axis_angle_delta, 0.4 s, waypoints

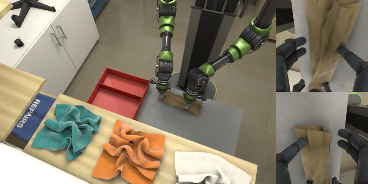R 351 -131 42, -21 5 -98, -98 -1 21, 61, tips 0 -40 145, 12 39 147, -12 39 146. L 365 22 49, -20 -3 -98, 98 0 -20, 62, tips 0 40 145, 12 -39 147, -12 -39 147. Base. Camera 951 33 1183, -42 -24 -88, -38 92 -8

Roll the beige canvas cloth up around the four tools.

right position: -1.2 0.0 0.0; thumb: 0.0 0.0 0.0; middle: 0.0 0.0 0.0
left position: -1.1 0.0 -0.1; rotation: -0.95 -0.24 0.21 0.1; gripper: 6.2; thumb: 0.0 -0.1 0.0; index: 0.0 0.0 0.0; middle: 0.0 -0.1 0.0
base: 0.0 0.0 0.0
